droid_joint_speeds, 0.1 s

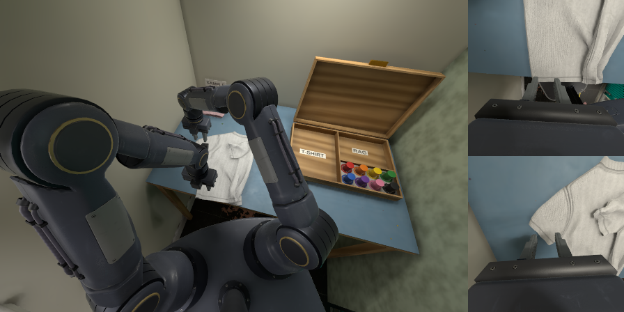R joints -24 63 -4 64 -17 62 61, 574 0 69, -1 0 -100, -50 -86 1, 36. L joints -48 40 -17 120 -11 33 13, 333 25 70, 0 1 -100, -50 -87 0, 32. Torso joints 465. Base. Head -15 57. Camera 41 -18 705, 52 -14 -84, -26 -97 0

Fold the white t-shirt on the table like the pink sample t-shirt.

[0.00, 0.04, 0.00, 0.00, -0.01, -0.03, 0.02, 0.67, 0.04, 0.02, -0.01, 0.03, -0.01, -0.06, -0.03, 0.71, 0.000, 0.000, 0.000, 0.00, 0.00, 0.00]
